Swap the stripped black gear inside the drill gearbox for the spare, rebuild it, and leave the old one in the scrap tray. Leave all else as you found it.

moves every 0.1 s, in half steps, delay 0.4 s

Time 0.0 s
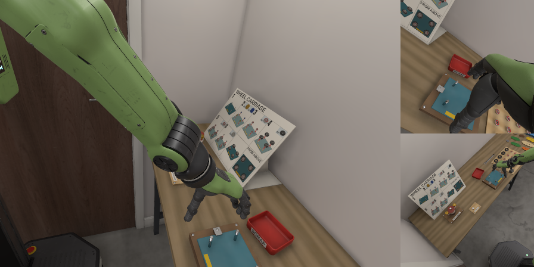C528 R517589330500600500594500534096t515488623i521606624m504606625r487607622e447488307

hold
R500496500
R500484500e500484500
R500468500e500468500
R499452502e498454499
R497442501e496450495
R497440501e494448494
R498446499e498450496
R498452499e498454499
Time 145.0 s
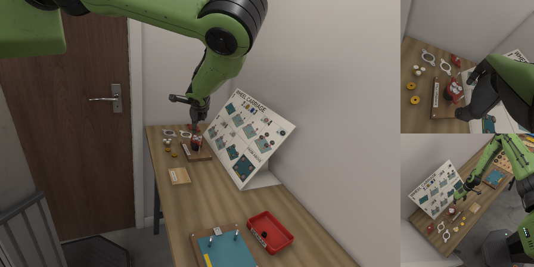C528 R503589430505599515514485598035t515511625i515580625m507544574r490540566e510497344

R474534505503528499500
R474534517500526500500
R471536529497524501500
R467538543495522504500
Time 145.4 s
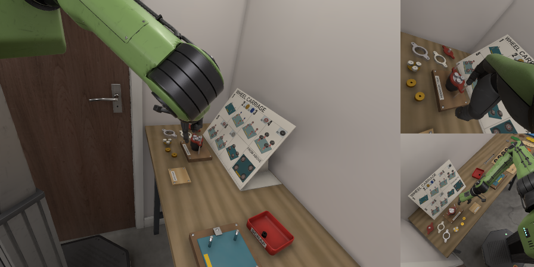C528 R499596425511598517535480591034t515513624i515580626m506543574r490540566e495520328

R462538559493516508500
R459536573492512509500
R457534584489504510500
R458530589488498512500
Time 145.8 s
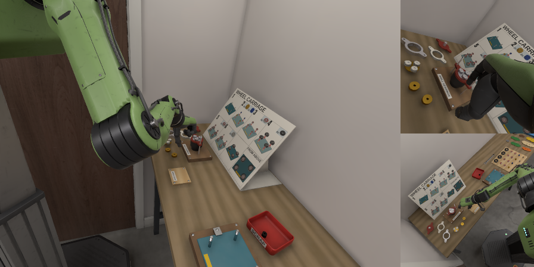C528 R493604429513598515551481584034t515513624i515581626m506544574r490540566e473545327

R460526590488494512500
R462520582489490510500
R471514564491490507500
R479508543494494506500
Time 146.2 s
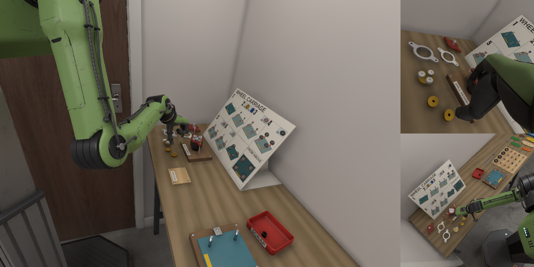C528 R485611444508599508558489581034t515513624i515581626m506544574r490540566e452565345

R489504522
R496502507499498502500
hold
hold
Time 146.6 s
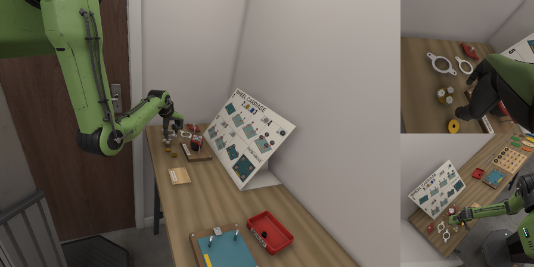C528 R478615459501600501553499585034t515513624i515581626m506544574r490540566e442572367

R493506503499494497500
R488512504499488495500
R485514505497484493500
R488514504496482491500
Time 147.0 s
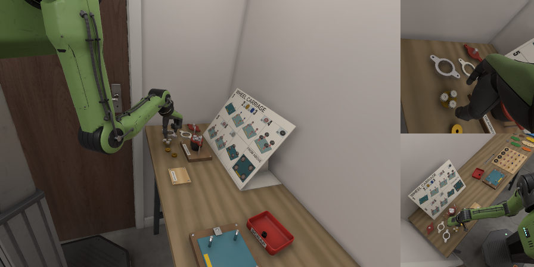C528 R477615461500600500552500585034t515513624i515581626m506544574r490540566e441573371

R490514506494480490500
R491516504494480490500
R492516502496482491500
R493520500498484492500
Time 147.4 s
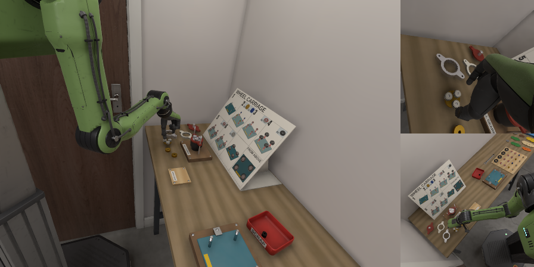C528 R475617462504600498545500590034t515513624i515581626m506544574r490540566e439573371

R496526500499490495500
R497532501499494497500
R499532502
R499526502
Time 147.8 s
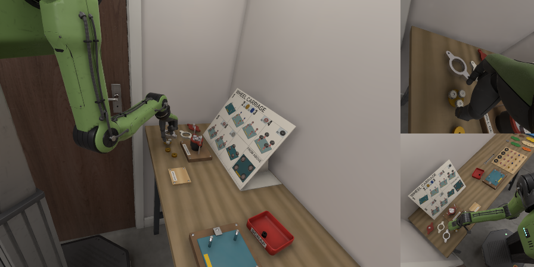C528 R473621462511599496532500595034t515513624i515581626m506544574r490540566e437573372

R500514500
hold
hold
Rt500505500i500496500
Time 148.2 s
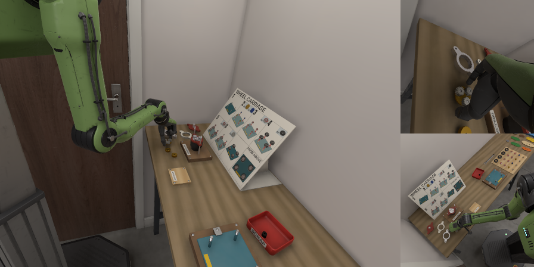C528 R473627462513599496528500596034t515513624i515581626m506544574r490540566e436573372

Rt500506500i500495500
Ri500495500
Rt500504500i500495500
Rt500504500i500495500
Rt500504500i500495500
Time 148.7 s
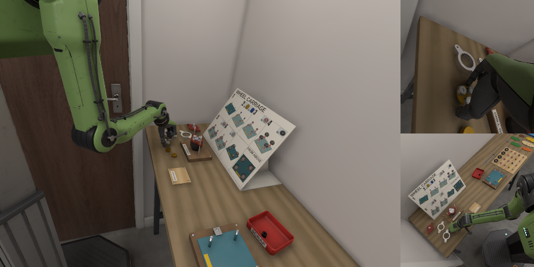C528 R473628462513599496528500596031t515515624i515579626m506544574r490540566e436573372

Rt500504500i500495500
Rt500501500i500498500
Rt500505499i500494499m500500499r500500499
Rt501508498i501491498m500500497r500500497
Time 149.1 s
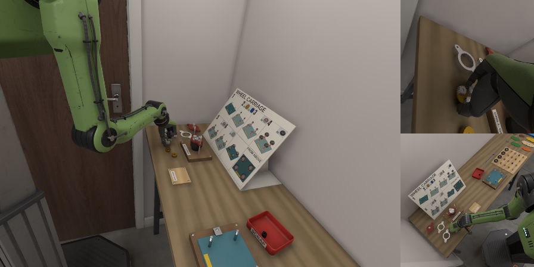C528 R473628462513599496528500596022t515521624i515572626m506543574r490540566e436573372

hold
Rt500510498i501490498m500500497r500500497
R500498500m500500497r500500497
R500486500m500500497
R500472500m500500497r500500497
R499464502
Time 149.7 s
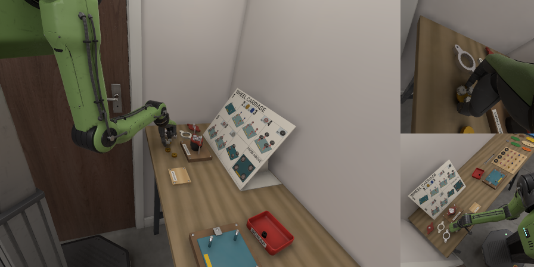C528 R473628462513599496528500596021t515521624i515571625m506544572r490540564e436573372

R500464500t501509499m500500497r500501497
R500476500
Rm500500497r500501498
hold
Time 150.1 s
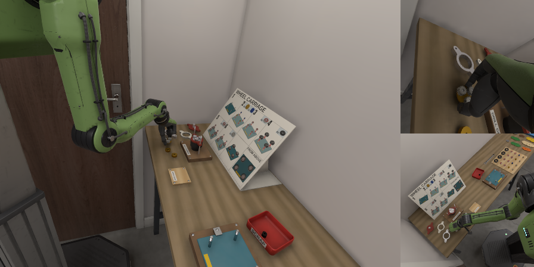C528 R473625462513599496528500596020t515522624i515571625m507544568r490540560e436573372

R500498500500500500500
Rt501510498m500501499r500501499
R500496500
R500482500
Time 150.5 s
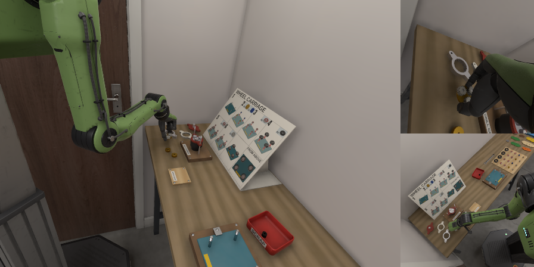C528 R473621462513599496528500596021t515521624i515570625m507544564r490542557e436573372

R502462501500502500500
R502434501
R507416500500506500500
R526412492500514500500
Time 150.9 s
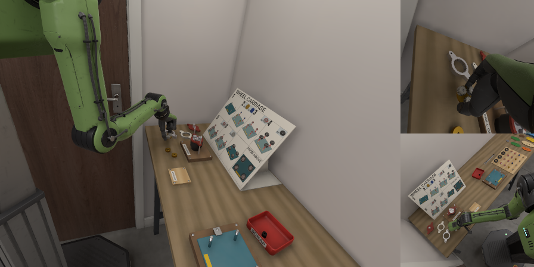C528 R473620462513599496529500596021t515522624i515571625m507545563r490542556e436573372

R547424484500522500500
R568448480500530500500
R579474477500534500500
R585492474500536500500
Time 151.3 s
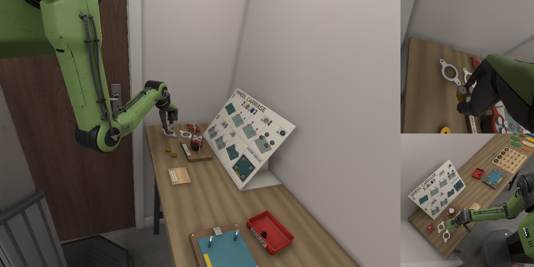C528 R474606462513599496531500595021t515522624i515571625m507545563r490543556e438573373

R585502474498536499500
R583504475498534499500
R574502477500532500500
R557502483500524500500
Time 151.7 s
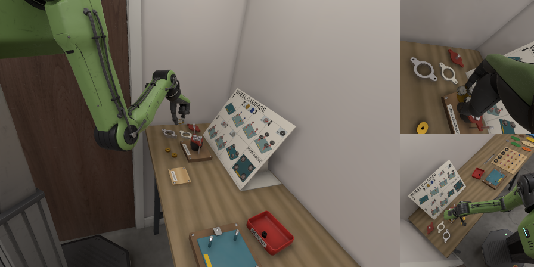C528 R488597458512599494551500586021t515522624i515571625m507545563r490543556e450571372

R540502487500518500500
R521500492
hold
hold
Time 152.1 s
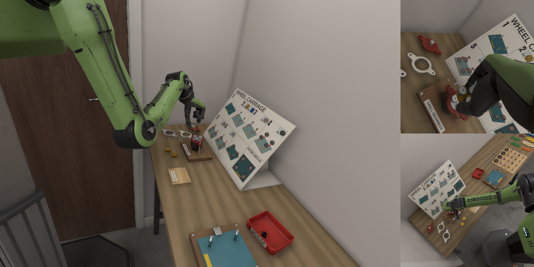C528 R504598453510599490570500572021t515522624i515571625m507545563r490543556e463567370

hold
R500512500500496500500
R498526499500494500500
R497536498500494500500
R497538501500494500500
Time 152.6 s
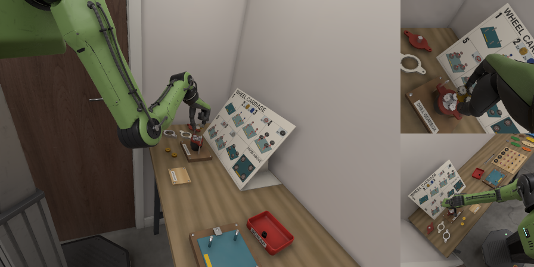C528 R507598452509599490574500568021t515522624i515571625m507545563r490543556e466566370

R497532501500494500500
R499522502
R500516500500498500500
R500514500500498500500
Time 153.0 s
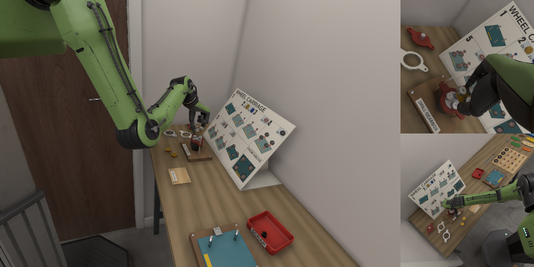C528 R507602452510599490572500570021t515522624i515571625m507545563r490543556e465566369

R500512500
R500510500500498500500t500507499i501493499
R500506500t500502500i500498500
Rt500499500i500501500
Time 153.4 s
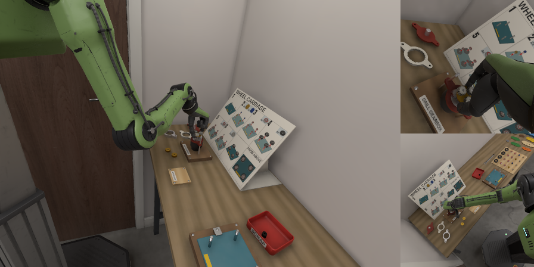C528 R507608452510599490570500572021t515522624i515571625m507545563r490543556e464567368

Rt500498500i500502500
Rt500497500i500503500
Rt500496500i500504500
Rt500493500i500508500m500499505r500499504
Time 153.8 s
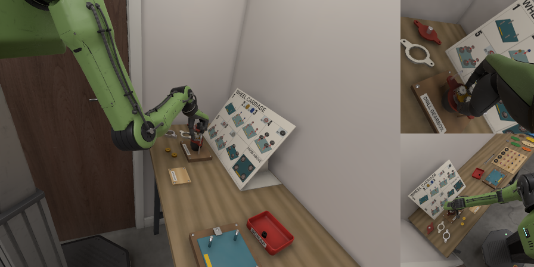C528 R507610452510599490569500573022t515521624i515571626m507545563r490543556e463567368

Rm500500506r500499505
Rm500500506r500499505
Rm500500506r500499505
Rm500499505r500499505
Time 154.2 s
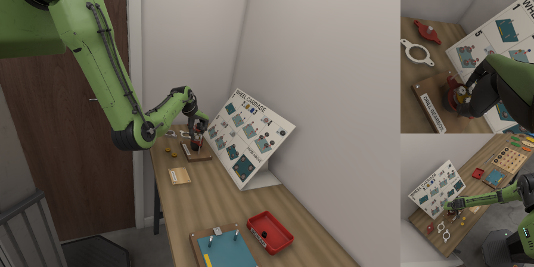C528 R507610452510599490569500573027t515518625i515575626m507545563r490543556e463567368

hold
hold
R500486500500502500500
R500472500500506500500
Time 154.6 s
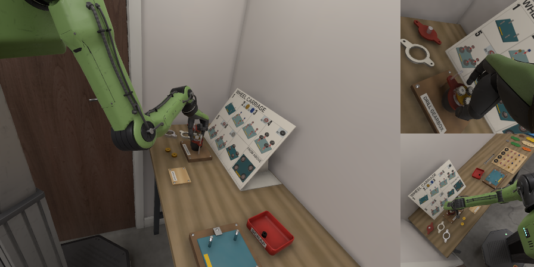C528 R507610452510599490569500573035t515513624i515581626m507544571r490541562e463567368

R500464500503512502500
R500468500506516506500
R500476500508520507500
R501482498509522508500
